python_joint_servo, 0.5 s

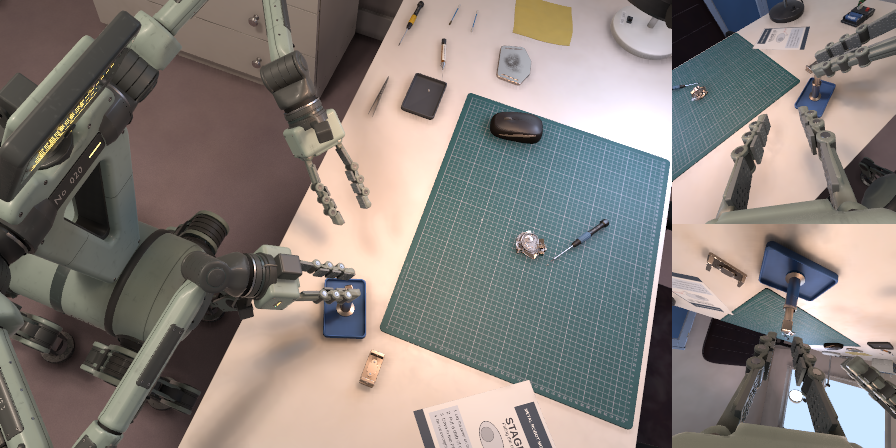R joints 86 40 -70 122 -126 67 -129, 590 8 118, 69 47 -54, -56 83 0, 24. L joints 140 64 -123 130 -96 45 41, 545 141 129, 66 -40 -64, -52 -86 0, 45. Torso joints 150. Camera 666 -376 1010, -13 47 -87, 93 37 6
right.servo_j([1.496, 0.706, -1.221, 2.133, -2.197, 1.174, -2.254])
right.gripper.move(0.024)
left.servo_j([2.444, 1.113, -2.143, 2.265, -1.683, 0.791, 0.724])
left.gripper.move(0.045)
torso.move(0.150)

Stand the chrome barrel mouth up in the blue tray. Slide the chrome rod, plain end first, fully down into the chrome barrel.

right.servo_j([1.497, 0.704, -1.221, 2.131, -2.196, 1.174, -2.255])
right.gripper.move(0.000)
